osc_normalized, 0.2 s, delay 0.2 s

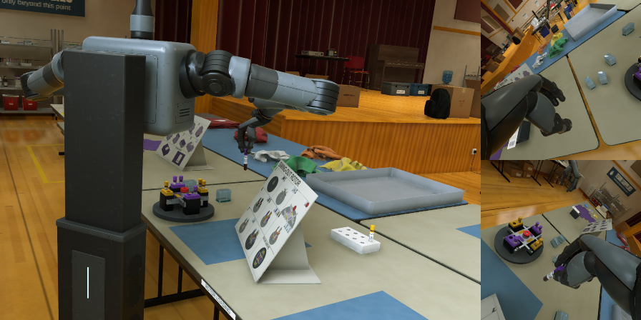R 521 -158 1076, 0 0 -100, 44 90 -1, 6, tips 17 36 123, 25 58 125, 6 59 125, -13 42 57. L 590 362 1089, 0 0 -100, -89 46 0, 39, tips 17 -19 124, 26 -74 125, 6 -75 124, -13 -40 66. Base. Camera -1066 -732 1425, 91 34 -23, 37 -93 8

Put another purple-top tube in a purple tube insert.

[-0.205, 0.298, -0.095, -0.006, 0.000, 0.136, 1.00, 0.000, 0.000, 0.000, 0.000, 0.000, 0.000, 0.000, 0.000, 0.000, 0.000, 0.000, 0.000, 0.000, 0.000, 0.000, 0.000, 0.000, 0.000, 0.19, 0.000, 0.000, 0.000, 0.000, 0.000, 0.000, 0.000, 0.000, 0.000, 0.000, 0.000, 0.000, 0.000, 0.000, 0.000]
